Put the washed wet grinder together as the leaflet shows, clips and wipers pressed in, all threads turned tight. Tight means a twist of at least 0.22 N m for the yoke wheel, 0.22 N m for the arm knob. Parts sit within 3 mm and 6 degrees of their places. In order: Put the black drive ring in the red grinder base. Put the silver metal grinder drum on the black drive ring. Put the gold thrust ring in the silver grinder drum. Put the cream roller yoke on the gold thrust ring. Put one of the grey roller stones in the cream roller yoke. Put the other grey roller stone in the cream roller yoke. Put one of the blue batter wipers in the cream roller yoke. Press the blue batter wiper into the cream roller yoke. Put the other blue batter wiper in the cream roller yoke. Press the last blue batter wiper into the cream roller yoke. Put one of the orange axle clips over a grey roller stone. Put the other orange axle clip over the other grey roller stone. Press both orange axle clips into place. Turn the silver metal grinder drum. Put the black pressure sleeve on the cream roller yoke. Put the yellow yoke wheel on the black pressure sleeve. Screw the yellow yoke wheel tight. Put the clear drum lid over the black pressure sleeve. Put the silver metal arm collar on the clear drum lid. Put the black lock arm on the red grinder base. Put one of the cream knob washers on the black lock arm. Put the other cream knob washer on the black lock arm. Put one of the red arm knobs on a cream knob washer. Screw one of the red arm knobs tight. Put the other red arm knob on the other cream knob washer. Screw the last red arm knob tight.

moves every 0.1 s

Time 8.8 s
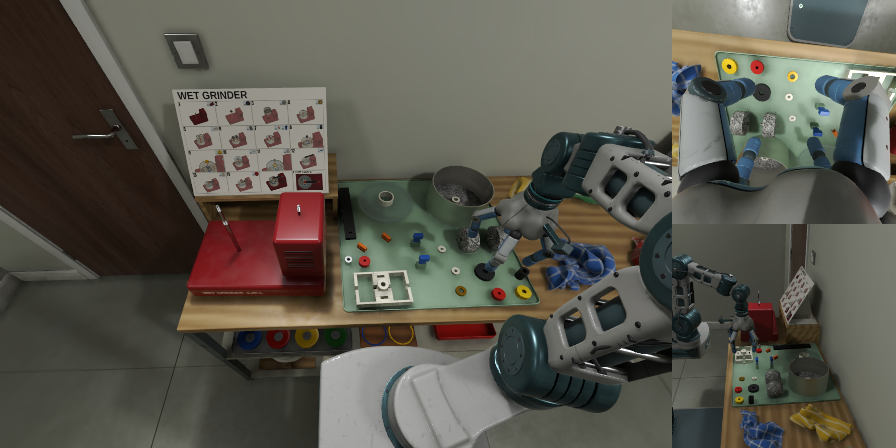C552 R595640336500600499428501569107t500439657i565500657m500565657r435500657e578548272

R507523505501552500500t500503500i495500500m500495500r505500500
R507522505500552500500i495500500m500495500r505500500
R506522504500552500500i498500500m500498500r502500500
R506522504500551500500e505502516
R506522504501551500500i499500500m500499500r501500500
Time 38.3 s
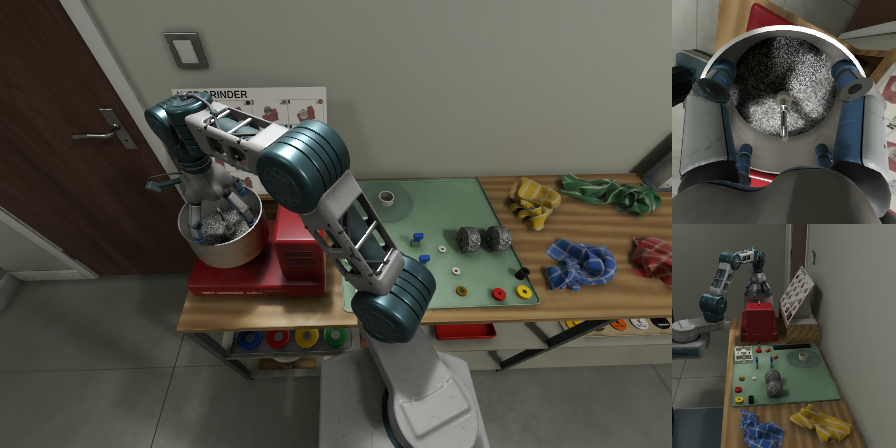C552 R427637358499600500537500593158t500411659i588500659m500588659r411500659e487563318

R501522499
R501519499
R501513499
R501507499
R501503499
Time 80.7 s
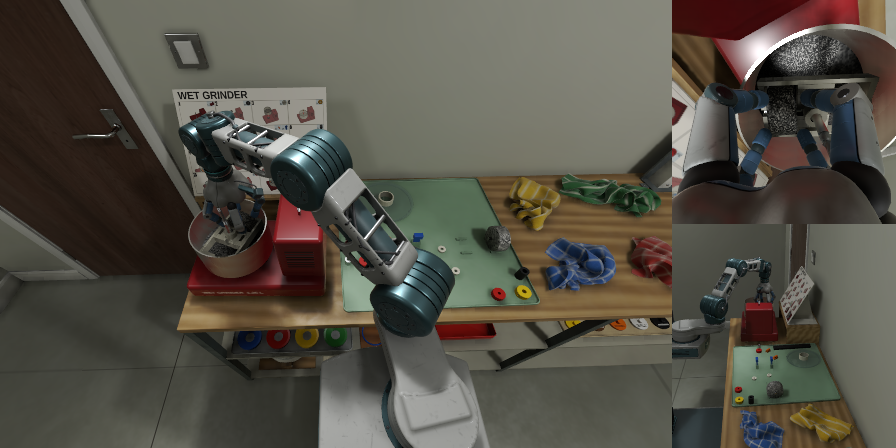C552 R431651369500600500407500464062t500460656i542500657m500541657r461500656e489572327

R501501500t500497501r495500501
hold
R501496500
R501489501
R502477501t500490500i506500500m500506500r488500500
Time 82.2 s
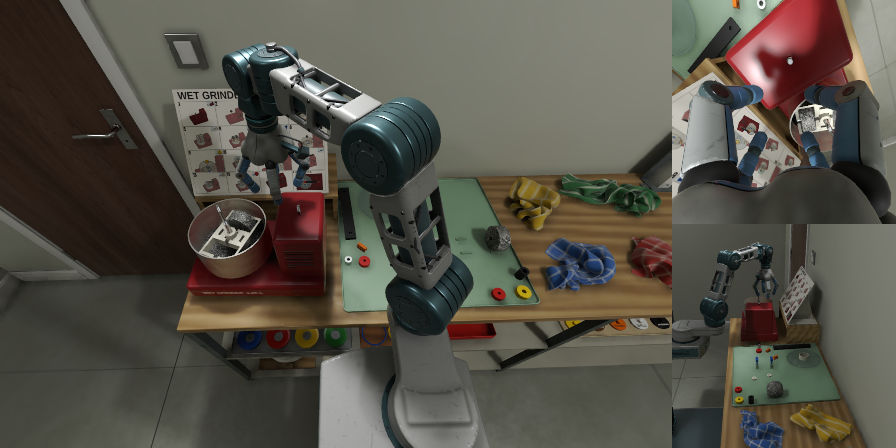C552 R466619370499600501402499482080t500451658i549500657m500550658r451500658e515556319

R562499502499511499500
R561506502499512499500
R562513502499513500500
R563518501500514500500
R564520501500514499500
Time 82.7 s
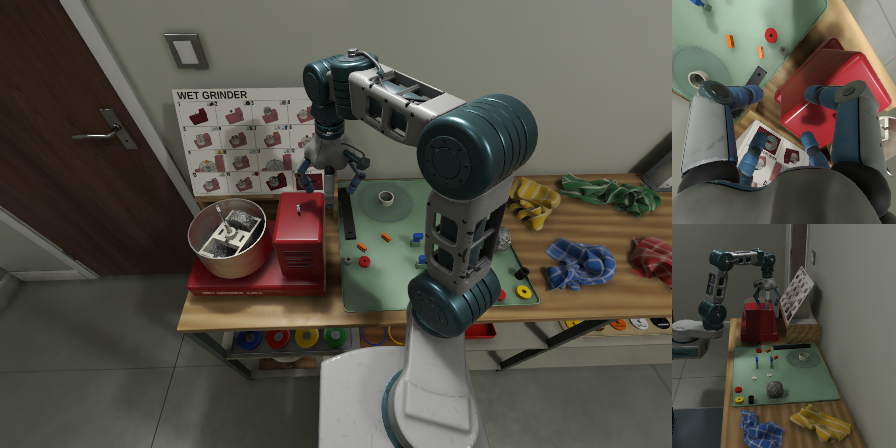C552 R498625370499600501400499505080t500451658i549500657m500550658r451500658e537550311

R564520501500513499500
R564520502500512500500
R564520502500511500500e531499492
R564520502499511500500
R564520502499511499500
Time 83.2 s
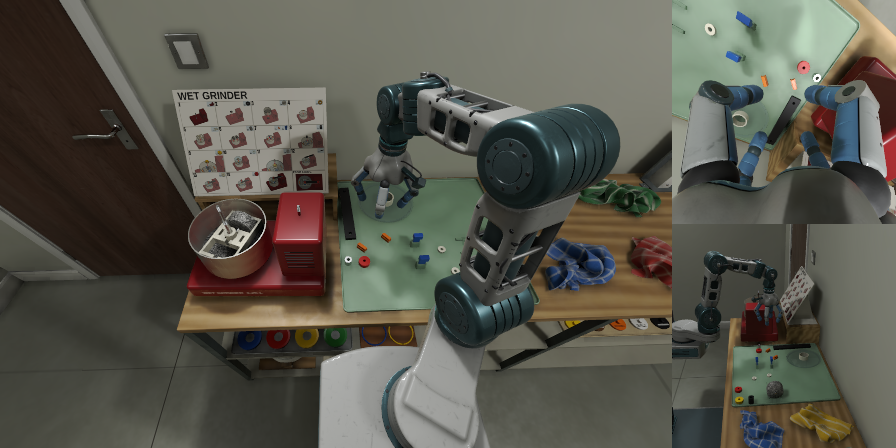C552 R532636371499600500404500526080t500451658i549500657m500550658r451500658e553549306

R563520502500511499500
R563520501501511500500
R564520501501511500500
R564520502500511500500
R563520502500510499500
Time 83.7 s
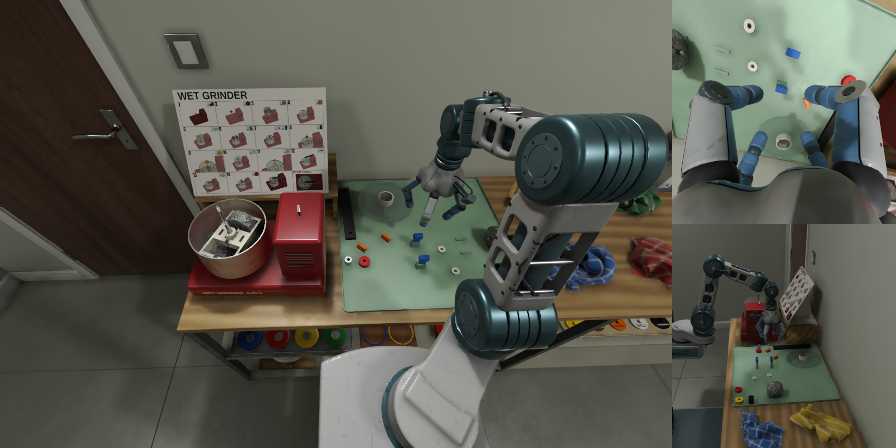C552 R565647371499600500411499545080t500451658i549500657m500550658r451500658e565550306

R563520502500510499500
R564520501500510499500
R564520502501509499500
R564520502501508500500
R563520502500508500500
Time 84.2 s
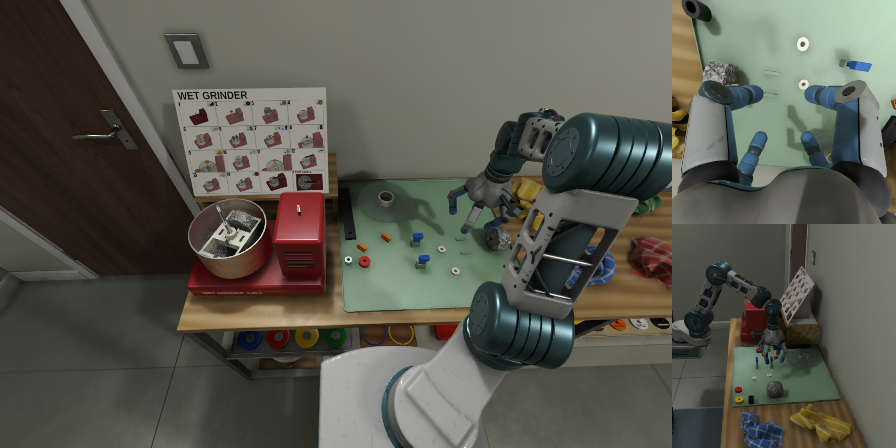C552 R598657372499600500419499558080t500451658i549500657m500550658r451500658e578555312

R562520501500507499500
R557518502501506499500
R550515501501505499500
R538512501501504499500
R525508501500503499500
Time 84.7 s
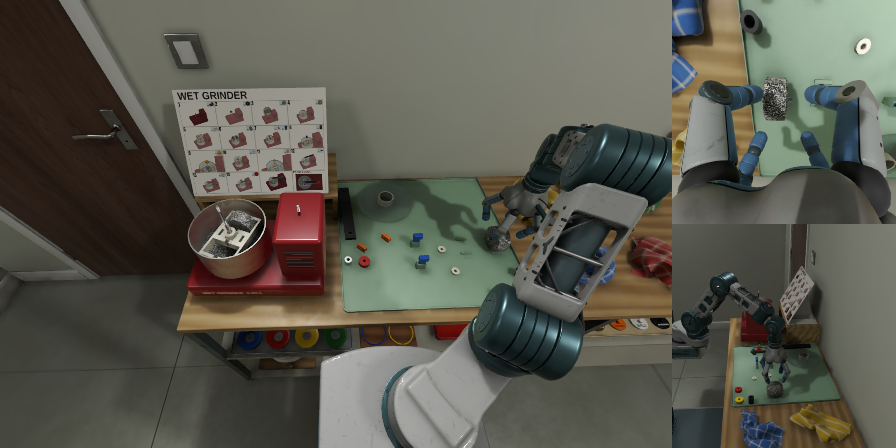C552 R624665372499600500425500566080t500451658i549500657m500550658r451500658e592563318

R514504501500502499500
R506502501
R502500501
R500500500
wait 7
R500501500
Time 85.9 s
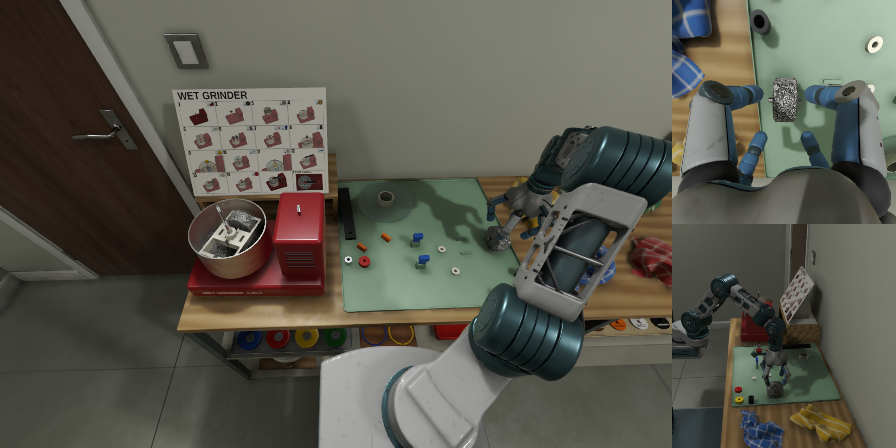C552 R627666372500600500426500567080t500451658i549500657m500550658r451500658e594565319

hold
hold
hold
R499507500500501500500
R498514500
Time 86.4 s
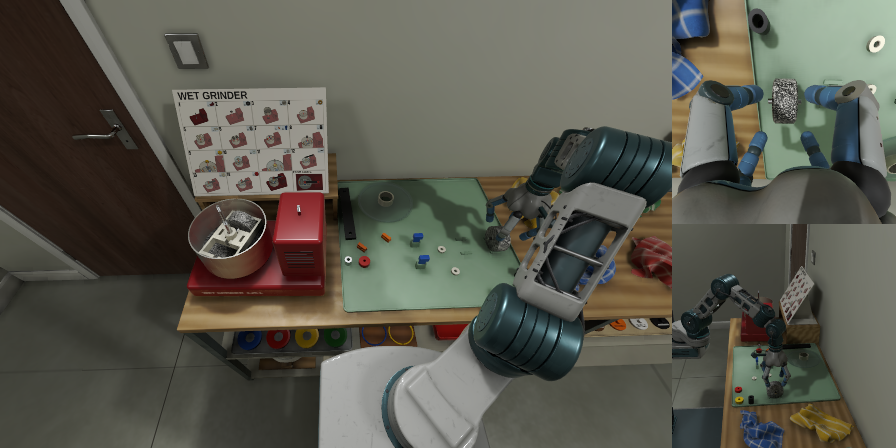C552 R626668372500600500426500567080t500451658i549500657m500550658r451500658e595565319

R499518500
R500516501
R500514500
R500510500t500506500i495500501m500493500r506500500
R500506500t500512500i489500501m500487500r512500500
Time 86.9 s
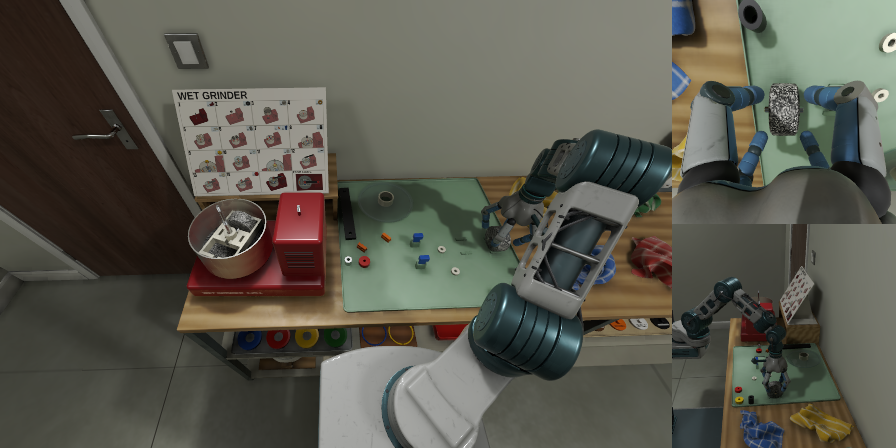C552 R626676372500600500426500567073t500455658i546500658m500546658r453500658e596569322

R500503500t500512500i488500500m500487500r512500500
Rt500503499i495500499m500495499r505500499
Rt500510497i484500495m500484495r516500495
Rt500519493i472500489m500471488r528500489
Rt500524490i465500483m500465483r535500483
Ri466500484r534500484
Rt500521491m500467484
Rt500521491
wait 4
R500498500
hold
hold
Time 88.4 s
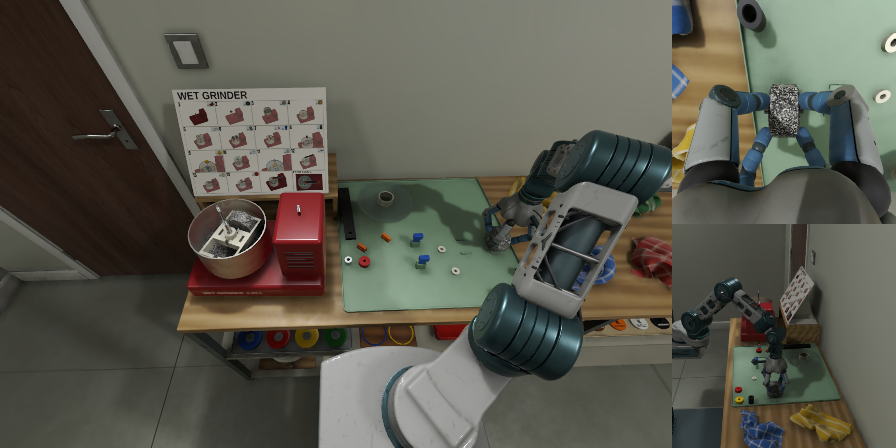C552 R626676372500600500426500567053t500464656i537500657m500536657r463500657e596569322

R497491499
R494483499
R486476498
R478473497e487485485
R466473496e481482483
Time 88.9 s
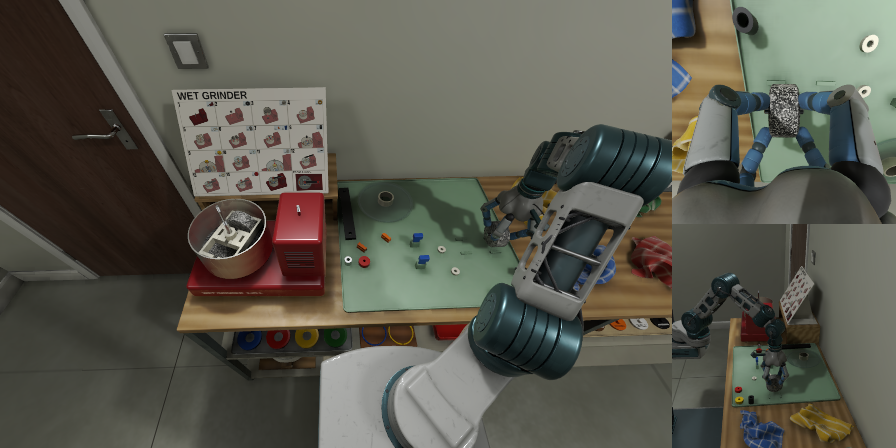C552 R621668372500600500426500567053t500464656i537500657m500536657r463500657e592564318

R457474494e475480483
R447474493500498501500
R443473493500497501500
R442472492500497500500
R441473493499496500500
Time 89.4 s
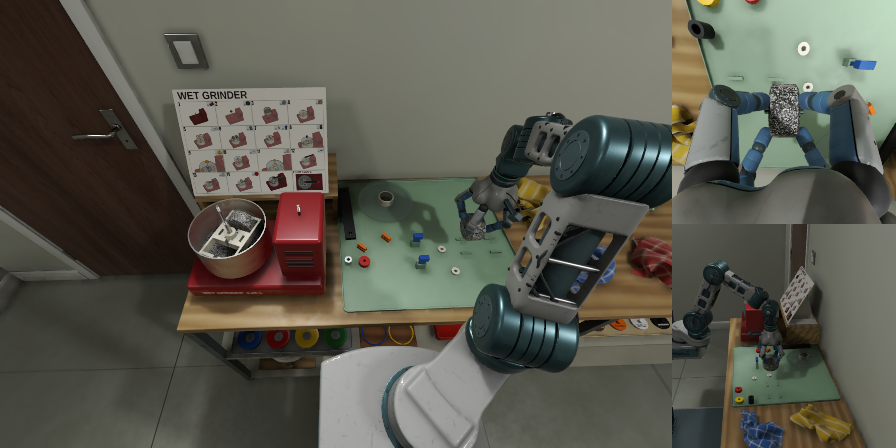C552 R594655369500600501424500565053t500464656i537500657m500536657r463500657e577553308

R440473493499495501500
R441473493500495501500
R441473492500495500500
R441473492499494500500
R441473493499493501500
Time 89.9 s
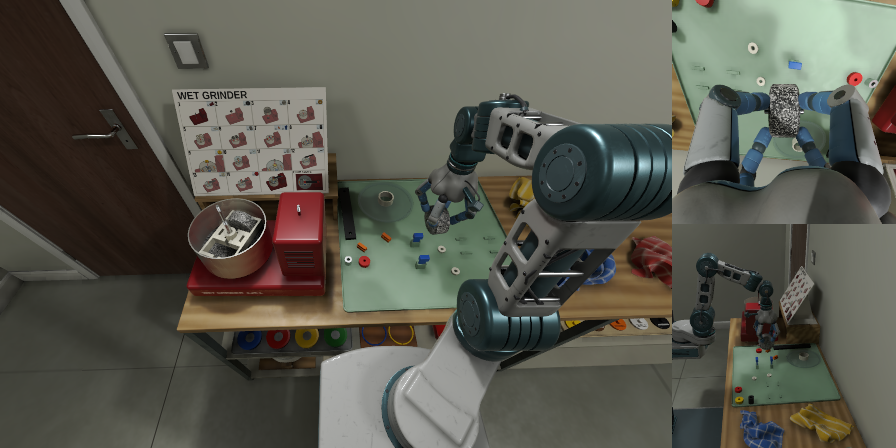C552 R564642365501600501419500558053t500464656i537500657m500536657r463500657e565549298

R441473493499493501500
R441473493500492501500
R440473493500491500500
R441473493499490500500
R442473493499488501500
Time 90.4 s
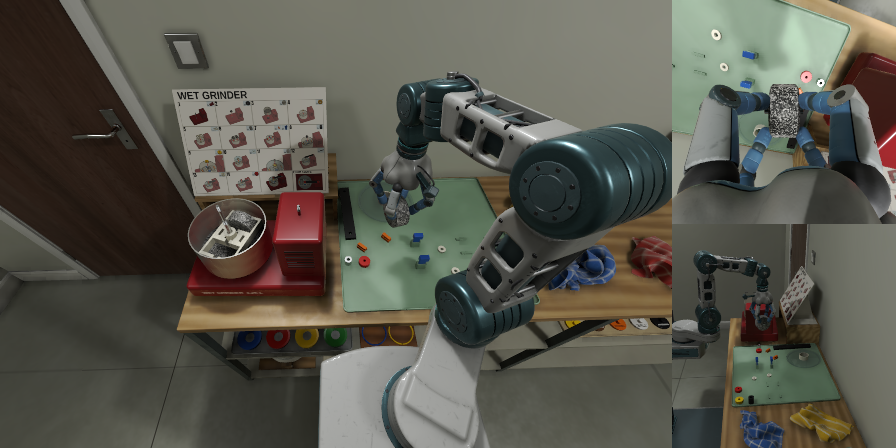C552 R533628361501600500411501545053t500464656i537500657m500536657r463500657e557548295

R442473493500486501500
R442473493500484501500
R441473492500484500500
R441473493500484500500
R442474492500485500500
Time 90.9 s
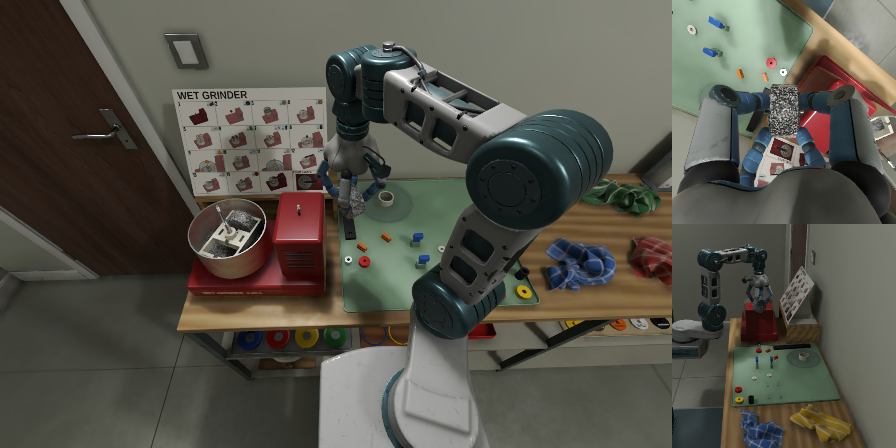C552 R503614358500600500402500520053t500464656i537500657m500536657r463500657e546548300

R442475493500485501500
R440478493500485501500
R439482493500486500500e462506520
R438490492500486500500e459509520
R438497492500487500500
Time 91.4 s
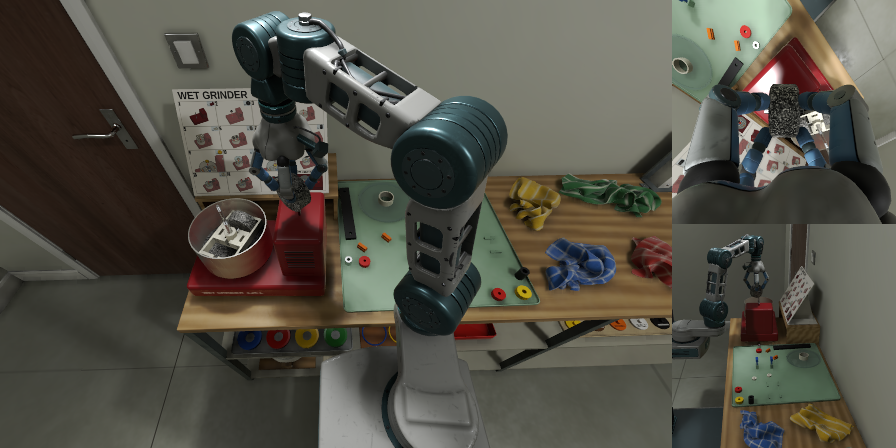C552 R471605354501600500400501493053t500464656i537500657m500536657r463500657e527550309

R436501491500487501500
R435503491500488501500
R439503491501489501500t500521492i467499485m500466484r534499484
R443504493501490501500i467499485r534499484
R451506494501492501500i467499485r534499484
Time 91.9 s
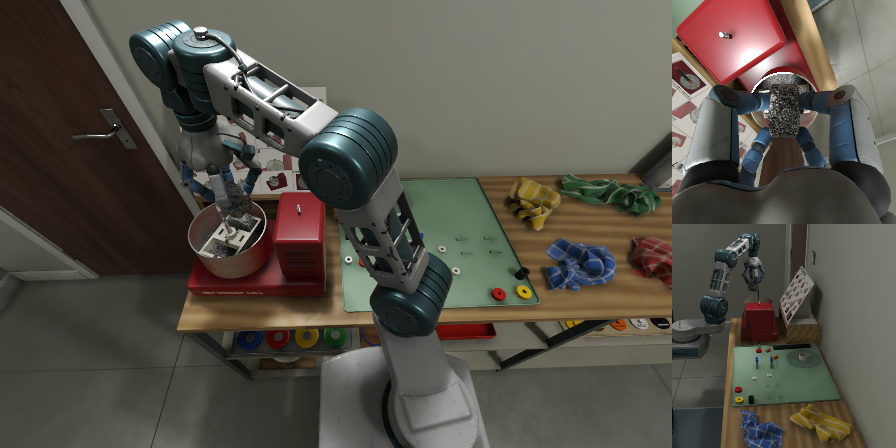C552 R439607350501600500404500473053t500464656i537500657m500536657r463500657e499558314

R460511495500494501500i467499485r534499484
R471517496500495501500i467499485r534499484
R479524498i467499485r534499484
R485535498501498500500i467499485r534499484
R490543499i467499485r534499484
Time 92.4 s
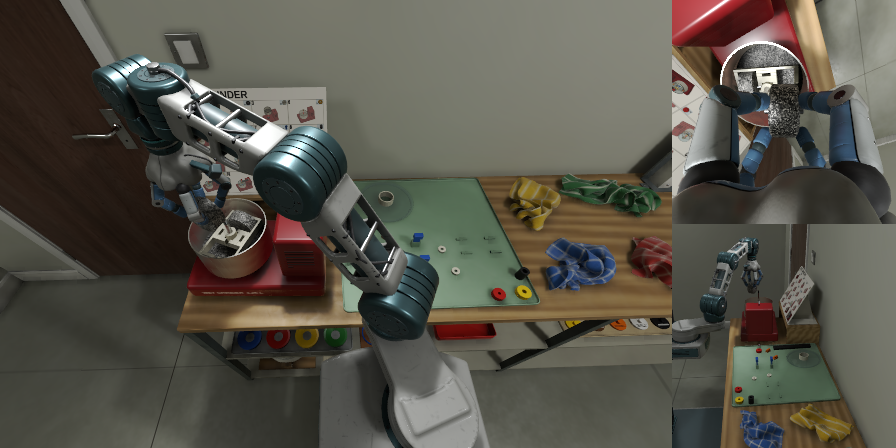C552 R423618348500600500406500465053t500464656i537500657m500536657r463500657e487564315

R495544500500499500500i467499485r534499484
R499539500i467499485r534499484
R501528500500500501500i467499485r534499484
R502517499i467499485r534499484
R501507500i467499484r534499484
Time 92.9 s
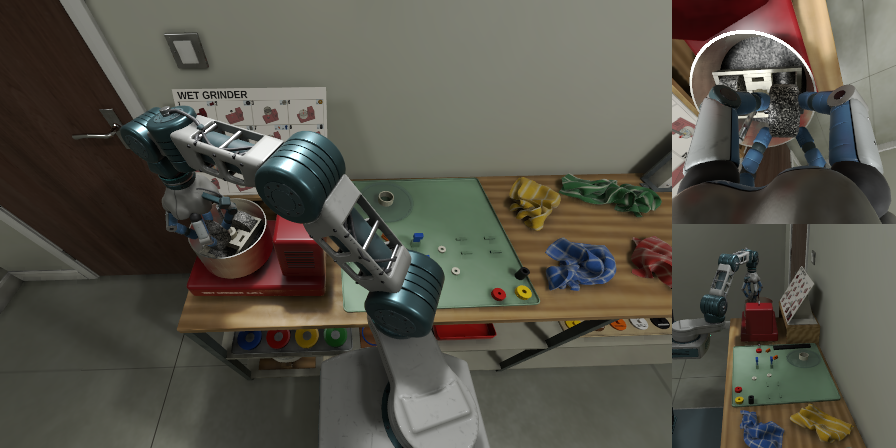C552 R422637348500600500407500464053t500464656i537500657m500536657r463500657e487566316

R501502500i467499484r534499484
Ri467499485r534499484
Ri467499485r534499484
R501498500i467498484m500466483r534498484
Ri467498484r534498484
Ri467498485r534498484
Ri467498485r534498484
Ri467498485r534498484
Ri467498485r534498484
Ri467498485r534498484
Ri467498484r534498484
Ri467498484r534498484
R501499499i467498485r534498484
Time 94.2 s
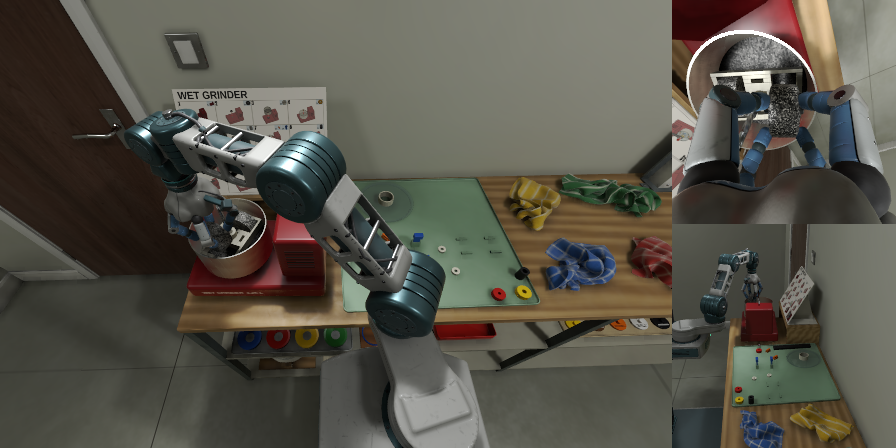C552 R422638348500600500407500464053t500464656i537500657m500536657r463500657e487566317

Ri467498485r534498484
Ri467498485r534498484
Ri467498484r534498484
Ri467498484r534498483
Ri467498484r534498483
R501500500500499500500i467498484r534498484
R502505499500496500500i467498484r534498484
R502511498500495500500i467498484r534498484
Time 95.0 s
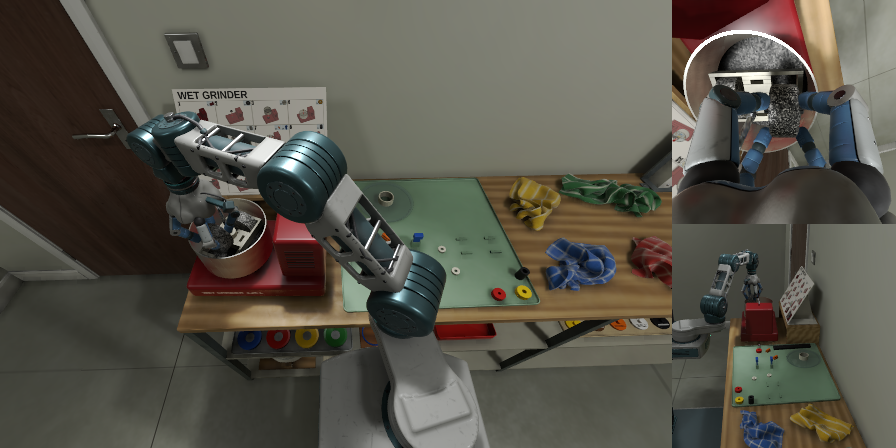C552 R423640348500600500408500461053t500464656i537500657m500536657r463500657e487566317

R502517498i467498484r534498484
R501518500i467498484r534498484
R501517501i467498484r534498484
R500513500i467498484r534498483
R500510499i467498484r534498483
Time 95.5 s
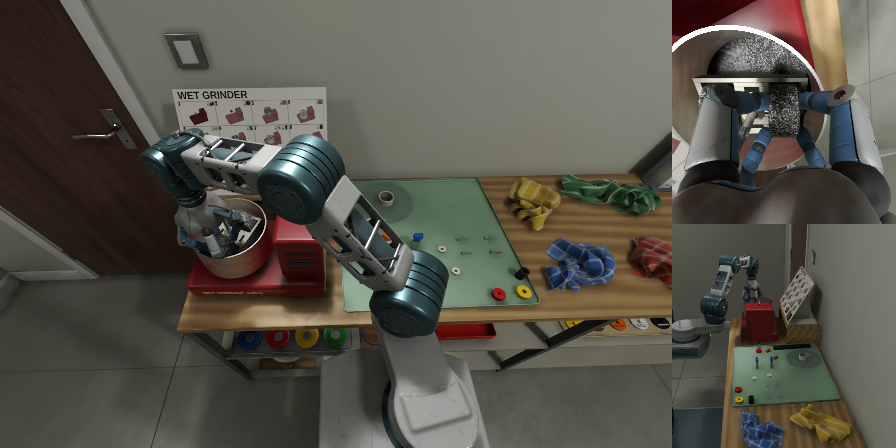C552 R423649348500600500409500460053t500464656i537500657m500536657r463500657e486568317

R500506499i467498484r534498484
Ri467498484r534498483
Ri467498484r534498483
R500500499i467498484r534498483
Ri467498484r534498483
R500501498t500516495i474498490m500474489r526498489
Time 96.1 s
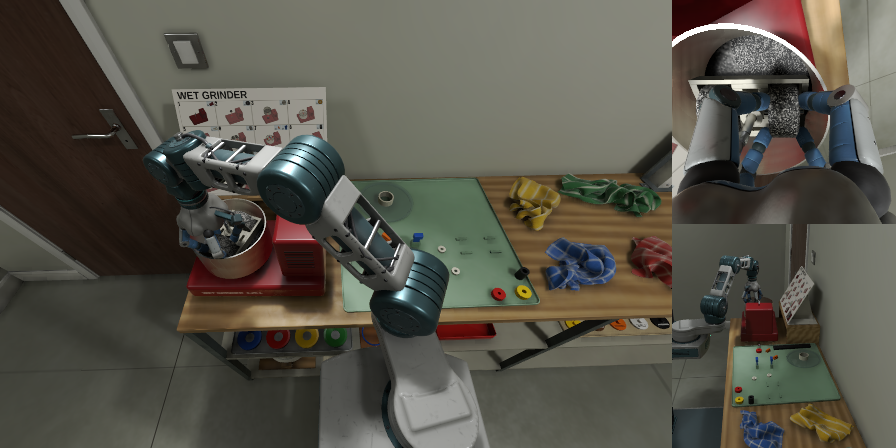C552 R423651348500600499408500460053t500464656i537500657m500536657r463500657e486569318

R500501499t500505498i491499497m500491497r509499497
Rt500499500i501500500m500501500r499500500
Rt500497500i503500500m500503500r497500500
Rt500496500i504500500m500504500r496500500
Ri504500500m500504500
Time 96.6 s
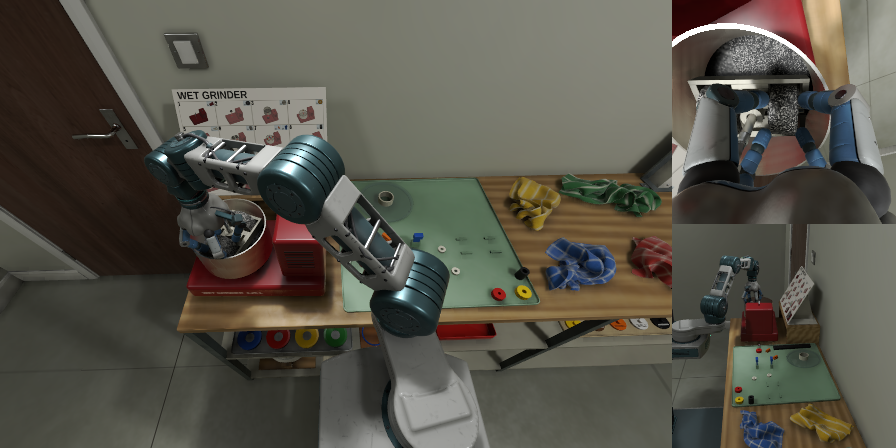C552 R423651348500600499408499460058t500460657i538500656m500538657r460500657e486569318

Rt500499500i505500500m500504500r499500500
Rm500505501
Ri506500501
Ri506500501m500505501
Ri506500501m500506501
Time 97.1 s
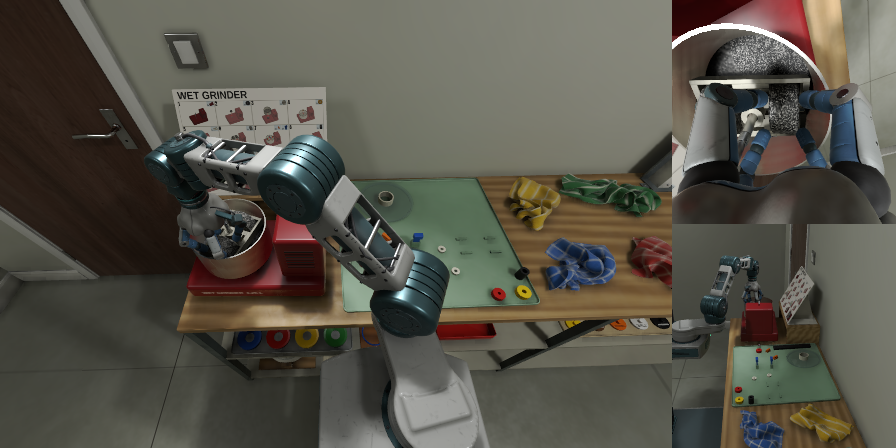C552 R423651348500600499408499460061t500459657i539500656m500539657r458500657e486569318

R500500499i507500501
R500499499m500506500
R500493499i507500501
R500484498t500504501i505500502m500503501r505500501
R501472498t500510501i502500501m500502501r511500501
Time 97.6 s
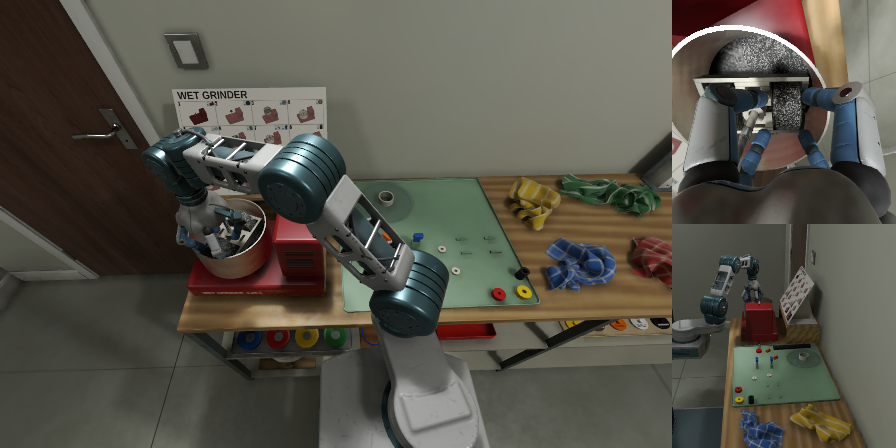C552 R423647348500600500409500459065t500460657i546500657m500544657r459500657e487568318

R502462500t500502500i498500500m500499500r501500500
R504453501500501500500t500505498i485500497m500486497r509500497
R506450500t500504500i495500500m500495500r505500500
R509456500500501499500t500503501i489500501m500490501r504500501
R512466500500502499500t500502501i497500501m500498501r501500501
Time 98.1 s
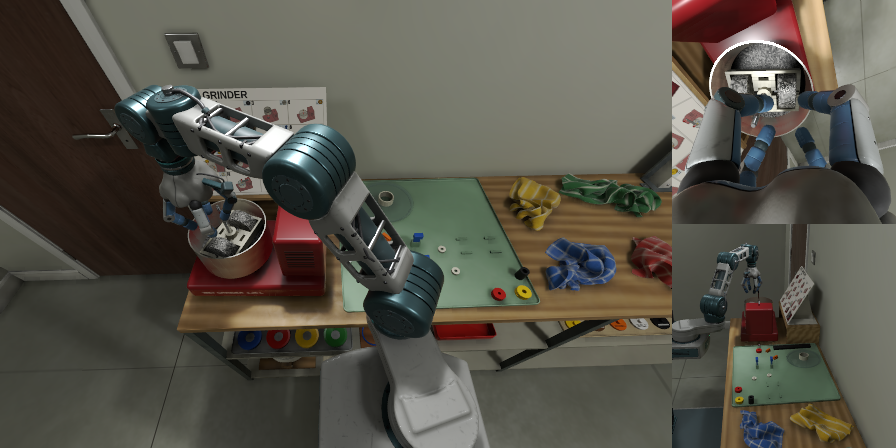C552 R425625348500600500408500461049t500468657i537500657m500536657r469500657e490562315

R517477501500502500500i495500500m500496500
R524485501500503500500t500505499i493500498m500494498r507500498
R536492502500505499500t500511496i482500493m500483494r518500493e532492500
R545497502500507499500t500502499i496500499m500497499r504500499e543494502
R556500502500509500500t500495501i504500502m500503502r493500502e552492499
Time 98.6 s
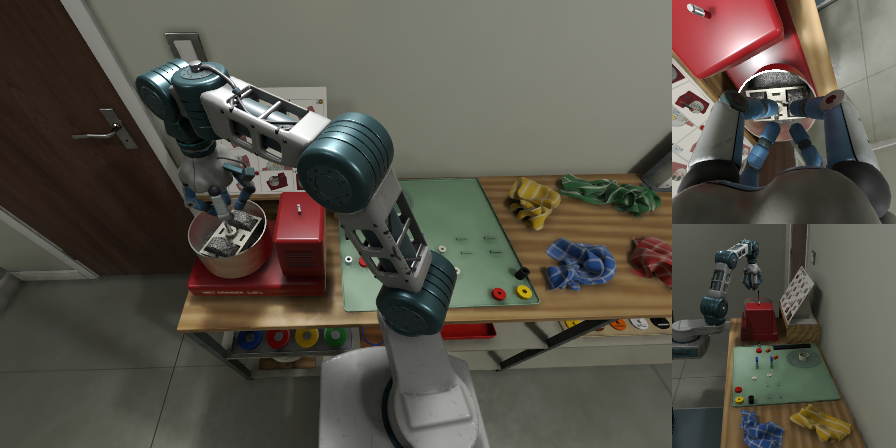C552 R441618349500600500405500468028t500476655i523500654m500524654r480500654e504558314

R561500502500510500500
R563500502499511500500
R563501502499511499500t500499501
R564502503499512499500
R564503502499513499500
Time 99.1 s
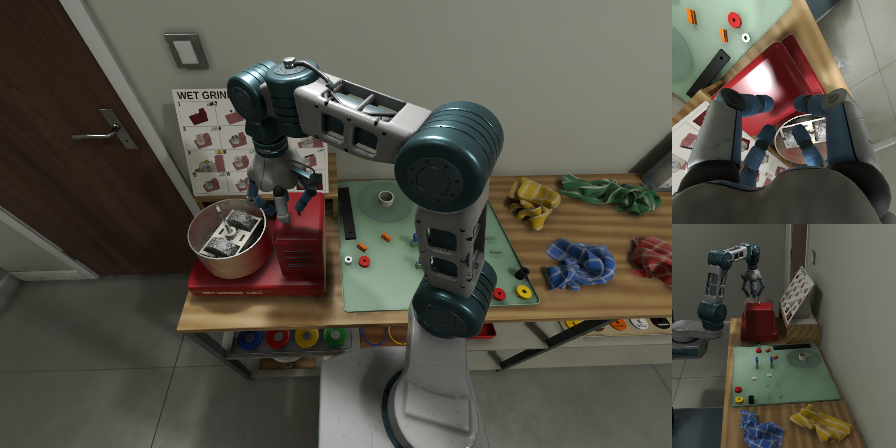C552 R473618350500600501401500487042t500469658i530500657m500530657r470500657e532551308

R561508502499514500500
R557514502500514500500
R549518502500513499500
R541519502499512499500
R533517502499513499500
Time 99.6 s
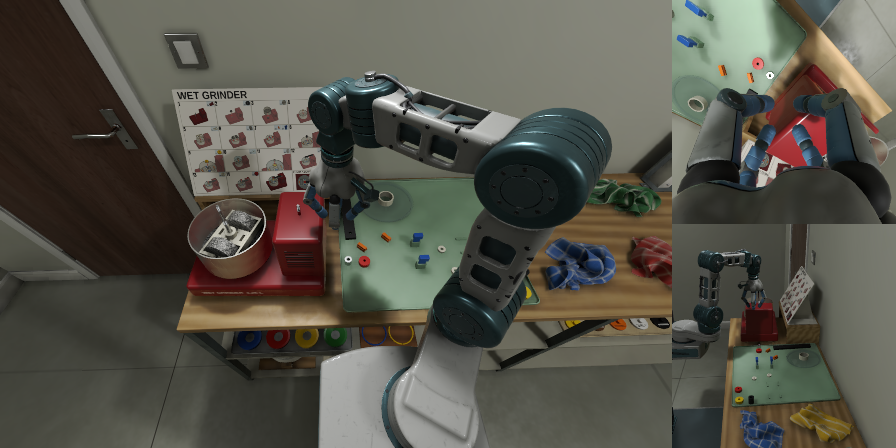C552 R500626351500600500401500511042t500469658i530500657m500530657r469500657e551549300

R529516501500517500500
R530518501500526500500
R535522501500535500500
R541527502500544500500
R545530502500549500500
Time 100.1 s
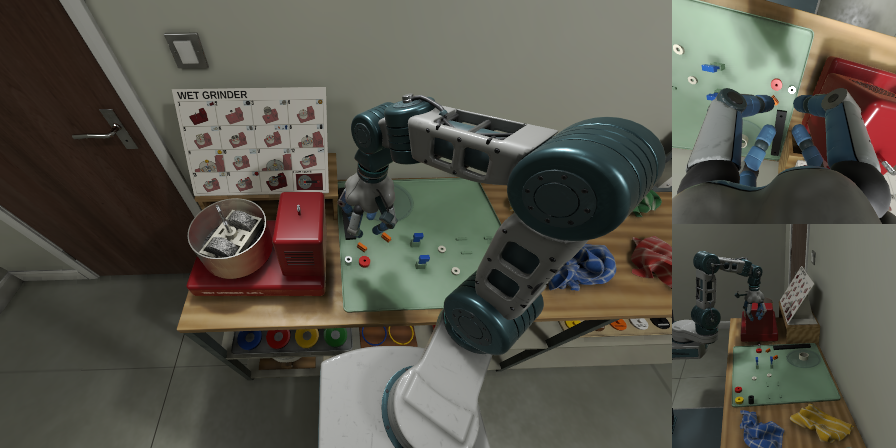C552 R518637351500600500420500560042t500469658i530500657m500530657r469500657e558548296

R547532502500552500500
R548532502500552500500
R548532501500552499500e513502502
R548532501500552499500
R547531501500551500500
